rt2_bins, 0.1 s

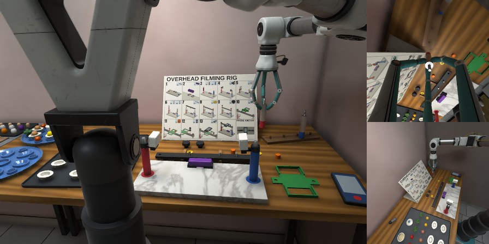R 573 -402 961, 0 0 -100, -100 4 0, 16, tips 0 -11 199, 14 8 199, -14 8 199. Base. Camera -368 -224 1253, 92 15 -35, 14 -99 -5

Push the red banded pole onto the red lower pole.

0 122 144 137 128 128 128 253 128 128 128 128 128 128 128 128 128 128 128 128
